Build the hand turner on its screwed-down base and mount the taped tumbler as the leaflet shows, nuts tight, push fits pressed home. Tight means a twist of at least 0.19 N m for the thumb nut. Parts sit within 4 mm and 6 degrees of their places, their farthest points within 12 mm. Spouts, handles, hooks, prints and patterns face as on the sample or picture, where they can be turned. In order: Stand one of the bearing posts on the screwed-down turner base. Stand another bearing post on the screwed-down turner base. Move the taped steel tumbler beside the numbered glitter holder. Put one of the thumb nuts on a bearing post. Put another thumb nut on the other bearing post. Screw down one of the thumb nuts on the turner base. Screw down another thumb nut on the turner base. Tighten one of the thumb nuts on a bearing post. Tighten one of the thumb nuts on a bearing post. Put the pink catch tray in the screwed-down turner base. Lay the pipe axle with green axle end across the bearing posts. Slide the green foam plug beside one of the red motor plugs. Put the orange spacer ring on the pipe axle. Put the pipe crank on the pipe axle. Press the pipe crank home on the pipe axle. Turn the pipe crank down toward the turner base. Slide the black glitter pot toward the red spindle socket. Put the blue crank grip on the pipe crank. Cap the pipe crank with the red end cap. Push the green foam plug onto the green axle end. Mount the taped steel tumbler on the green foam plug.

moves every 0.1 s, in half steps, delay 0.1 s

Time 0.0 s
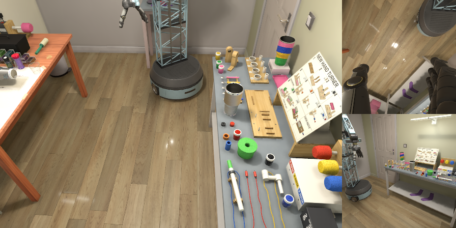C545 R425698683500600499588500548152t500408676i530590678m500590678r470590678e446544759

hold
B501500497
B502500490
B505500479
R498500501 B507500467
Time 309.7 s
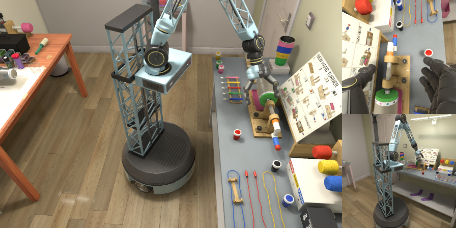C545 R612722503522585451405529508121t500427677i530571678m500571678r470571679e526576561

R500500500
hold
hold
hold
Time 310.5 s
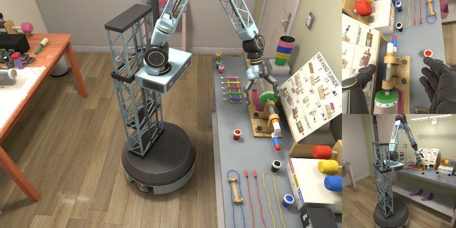C545 R612722503522584451405529508121t500427677i530571678m500571678r470571679e526576562

hold
hold
hold
hold
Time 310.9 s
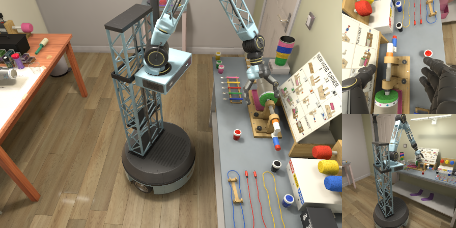C545 R612722503522584451405529508121t500427677i530571678m500571678r470571679e526576562

done
